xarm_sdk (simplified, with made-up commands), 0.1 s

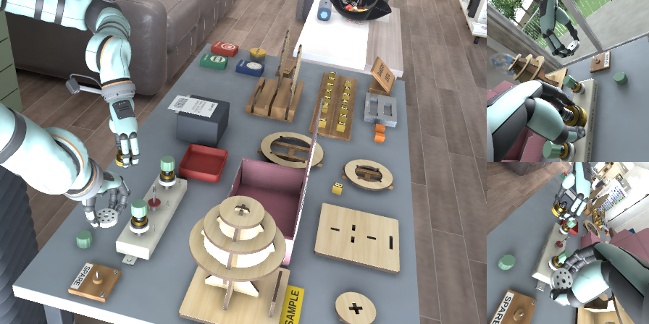R 439 -232 136, 0 0 -100, 54 84 0, 31, tips 13 17 104, 20 60 105, 5 61 105. L 441 -51 131, 1 0 -100, -51 86 0, 31, tips 12 -18 105, 20 -61 106, 5 -61 105. Camera 604 -873 732, 7 81 -58, 99 -2 10
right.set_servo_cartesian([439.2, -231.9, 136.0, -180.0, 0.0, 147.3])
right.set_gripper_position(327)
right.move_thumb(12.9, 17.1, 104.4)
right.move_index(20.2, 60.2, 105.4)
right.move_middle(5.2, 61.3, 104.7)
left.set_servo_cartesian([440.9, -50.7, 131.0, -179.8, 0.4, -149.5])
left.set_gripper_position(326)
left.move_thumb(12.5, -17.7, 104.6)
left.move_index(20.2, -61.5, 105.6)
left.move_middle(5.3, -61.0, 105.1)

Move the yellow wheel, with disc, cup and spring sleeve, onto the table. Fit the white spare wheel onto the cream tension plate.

right.set_servo_cartesian([459.9, -186.0, 138.6, -180.1, -0.1, 147.3])
right.set_gripper_position(173)
right.move_thumb(13.9, 31.3, 101.4)
right.move_index(19.1, 52.8, 103.6)
right.move_middle(5.2, 55.8, 103.2)
left.set_servo_cartesian([419.1, -36.7, 98.5, -180.2, 0.1, -149.6])
left.set_gripper_position(167)
left.move_thumb(13.7, -32.9, 101.5)
left.move_index(19.2, -53.9, 104.2)
left.move_middle(5.3, -54.7, 103.4)
